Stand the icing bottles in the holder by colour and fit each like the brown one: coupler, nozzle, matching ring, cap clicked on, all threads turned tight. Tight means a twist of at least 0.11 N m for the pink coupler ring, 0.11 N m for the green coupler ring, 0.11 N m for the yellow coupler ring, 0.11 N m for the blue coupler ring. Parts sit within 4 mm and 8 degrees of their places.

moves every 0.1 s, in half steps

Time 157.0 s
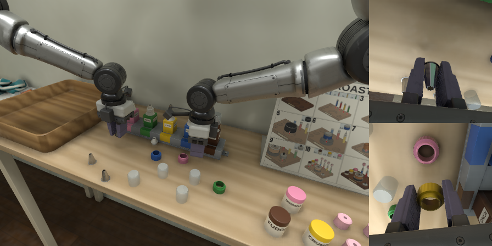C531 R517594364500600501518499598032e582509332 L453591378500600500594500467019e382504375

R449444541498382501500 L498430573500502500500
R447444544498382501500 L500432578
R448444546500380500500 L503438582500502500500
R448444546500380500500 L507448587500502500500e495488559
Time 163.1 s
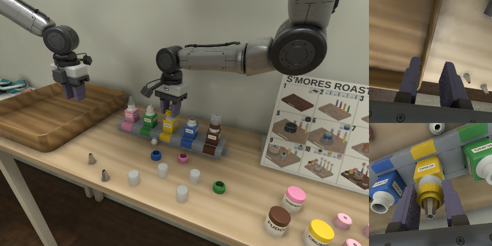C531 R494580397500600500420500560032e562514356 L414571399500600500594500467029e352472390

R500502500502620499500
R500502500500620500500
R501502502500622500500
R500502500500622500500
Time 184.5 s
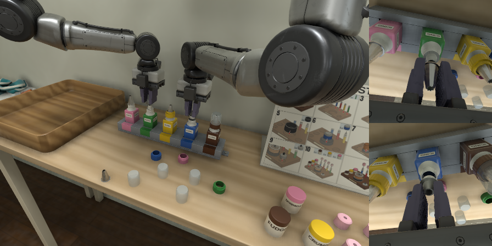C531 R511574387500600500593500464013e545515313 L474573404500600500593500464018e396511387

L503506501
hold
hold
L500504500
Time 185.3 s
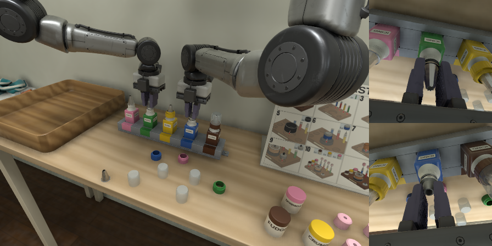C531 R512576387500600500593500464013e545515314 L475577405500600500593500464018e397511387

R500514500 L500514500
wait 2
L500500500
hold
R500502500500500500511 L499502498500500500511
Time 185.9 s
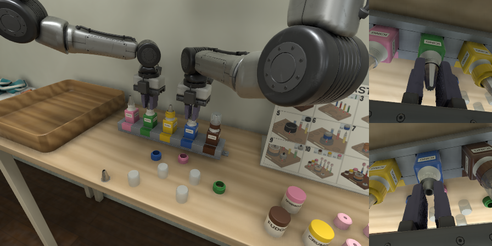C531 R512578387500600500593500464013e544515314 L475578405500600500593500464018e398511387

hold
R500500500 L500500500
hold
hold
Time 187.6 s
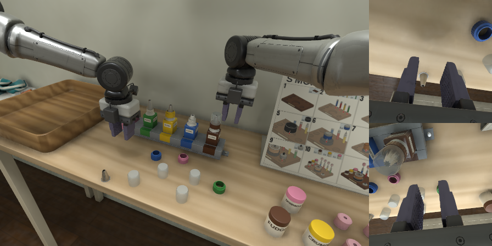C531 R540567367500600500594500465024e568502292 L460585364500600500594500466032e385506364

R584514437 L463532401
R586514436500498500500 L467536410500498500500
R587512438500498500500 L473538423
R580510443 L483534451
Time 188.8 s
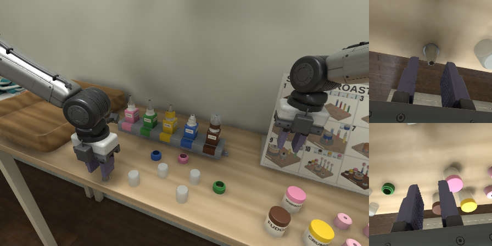C531 R570571345500600500595500468024e590481279 L452596342500600500594500467032e385503352

L505516513
L504528511
L502536506
L499534498
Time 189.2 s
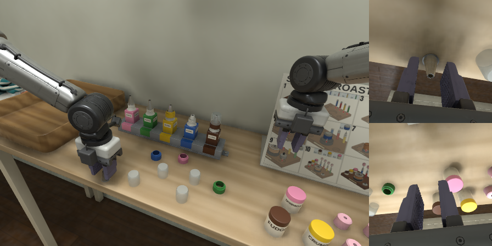C531 R570571345500600500595500468024e590481279 L453601344500600500594500467032e388505353

L500526500e513508508
L500514500
L500506500
hold
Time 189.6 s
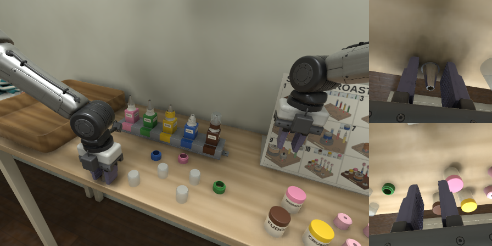C531 R570571345500600500595500468024e590481279 L453604344500600500594500467032e390506354

hold
L501500502500498500482
hold
L500500500500500500500
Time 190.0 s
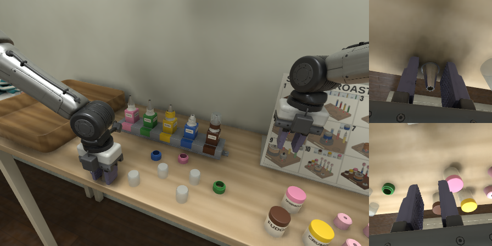C531 R570571345500600500595500468024e590481279 L453605344500600500595500467032e390506354

hold
hold
hold
hold
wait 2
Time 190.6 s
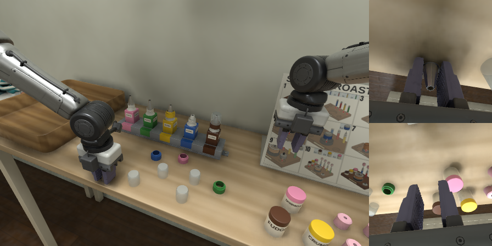C531 R570571345500600500595500468024e590481279 L453605344500600500595500467019e390506354

hold
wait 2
L501498502
L506482504
L515466512
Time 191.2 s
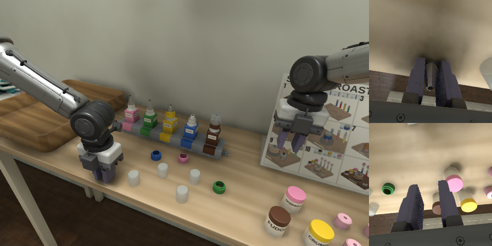C531 R570571345500600500595500468024e590481279 L453603344500600500595500467018e390506354

L535456528
L558452545
R500500500 L577452558500502500500
L582454560e540524531
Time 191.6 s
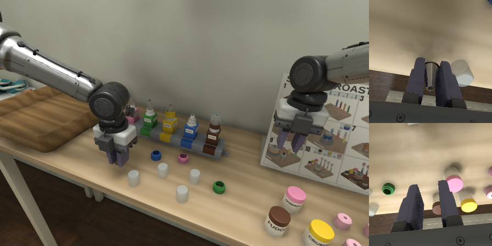C531 R570571345500600500595500468024e590481279 L463594352500600500594500467018e392508356

L583458562500502500500
L584458564
L583458562500502500500
L584458564
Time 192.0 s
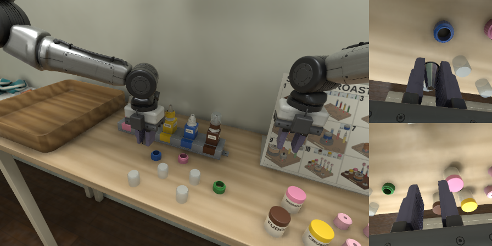C531 R570571345500600500595500468024e589481279 L480585365500600500594500466018e403513362

L584458564e567522536
L584460564500502500500
L582460565
L581462563
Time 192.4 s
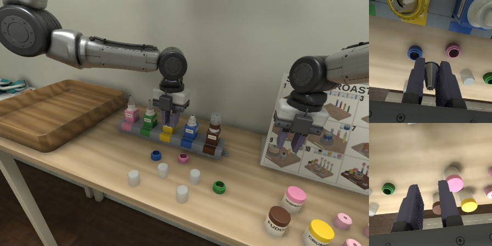C531 R570571345500600500595500468024e589481279 L497577378500600500593500464018e417517370

L578468560
L569480552500502500500
L549498536
L526512521
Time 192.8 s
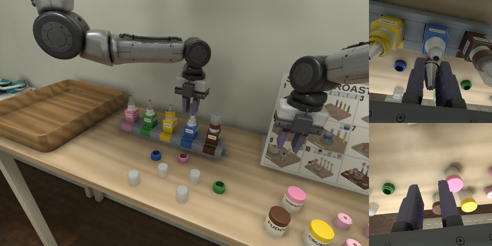C531 R570571345500600500595500468024e589481279 L511572389500600500593500464018e431518376

hold
L501506502
hold
hold
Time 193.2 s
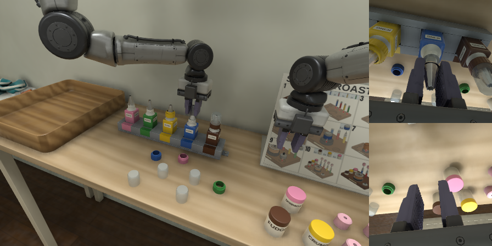C531 R570571345500600500595500468024e590481279 L512574390500600500593500464018e432518376

L502502499
L502506499
L502512499
L500518500
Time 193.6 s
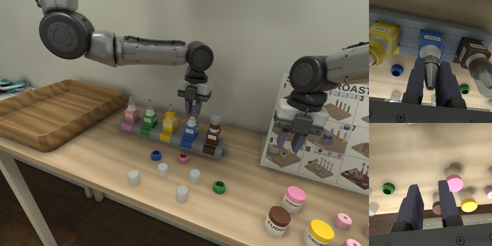C531 R570571345500600500595500468024e590481279 L512575390500600500593500464018e433518376

L500518500
L500512500
L500506500
L500504500500500500511
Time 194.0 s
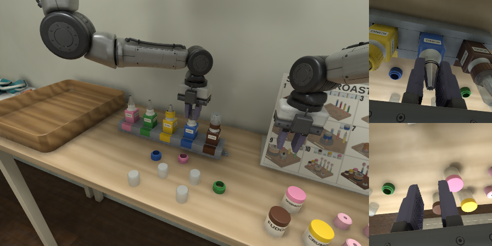C531 R570571345500600500595500468024e590481279 L512578390500600500593500464018e433518376

hold
hold
hold
hold
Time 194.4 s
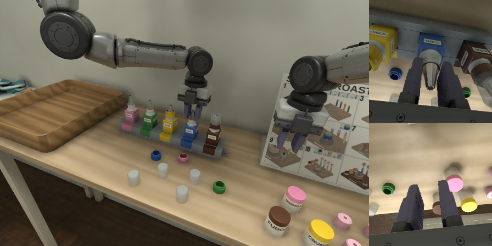C531 R570571345500600500595500468024e590481279 L513578390500600500593500464028e433518376

hold
L499500498500500500517
L495504485e493500498
L490510465500498500500e487500488
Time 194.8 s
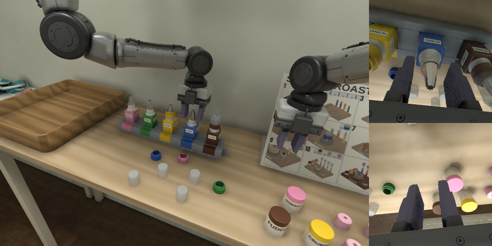C531 R570571345500600500595500468024e590481279 L512578389500600500593500464046e433518376

L484516442
L480520424500498500500
L477528417500498500500
L476540419500496500500
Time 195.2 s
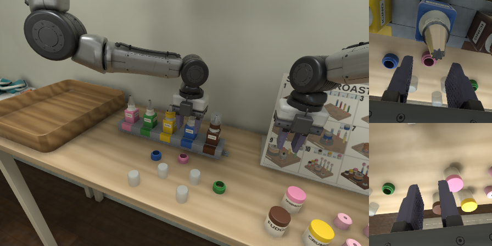C531 R570571345500600500595500468024e590481279 L508583375500600500594500465046e429518368

L482552436
L489560457500498500500
L495550480500498500500
L497536492
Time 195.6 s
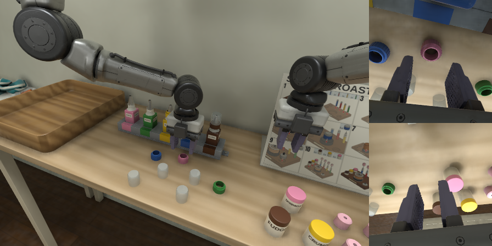C531 R570571345500600500595500468024e590481279 L506593365500600500594500467046e430517363

L499518498
L501506502
hold
hold
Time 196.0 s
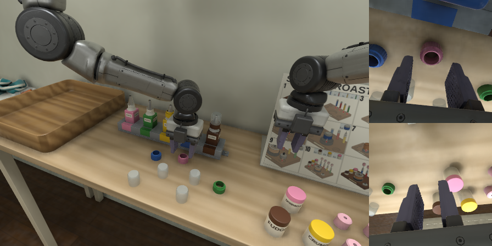C531 R570571345500600500595500468024e590481279 L506596365500600500594500467046e431517363

L502508506
L504516511
L503530509
L501538504e517502513
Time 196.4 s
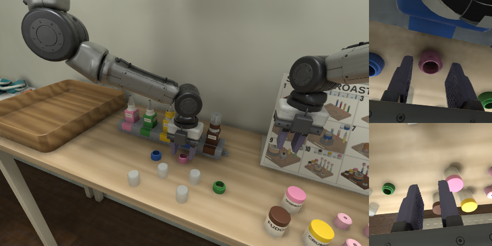C531 R570571345500600500595500468024e589481279 L506600366500600500594500467046e433517364

L500536500
L501524502
L499514498
hold
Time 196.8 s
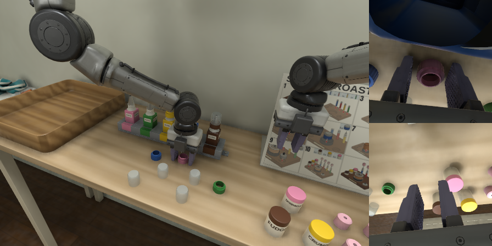C531 R570571345500600500595500468024e590481279 L506605366500600500594500467046e436518365

L500502500
hold
L500500500500500500483
hold
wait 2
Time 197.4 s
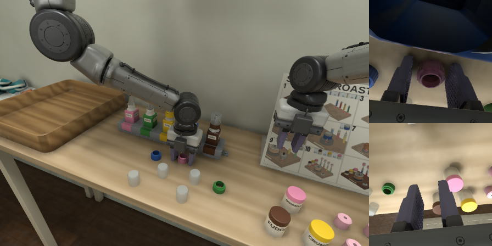C531 R570571345500600500595500468024e590481279 L506605367500600500594500467046e436518365

hold
hold
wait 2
L496492501500498500496
L491474505
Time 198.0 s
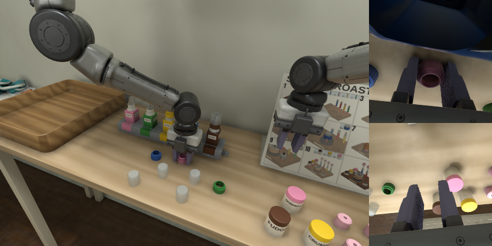C531 R570571345500600500595500468024e590481279 L506604367500600500595500468033e435518365

L476458515500492500500
L455448530500484500500
L434444542500476500500
L423444548500472500500e408490504
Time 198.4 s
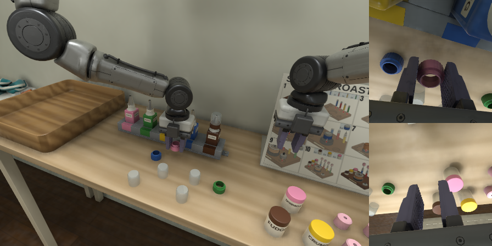C531 R570571345500600500595500468024e590481279 L498594372500600500597500477033e423517364

L420446551500472500500
L417448554500472500500
L417448554500472500500
L417448552501472502500
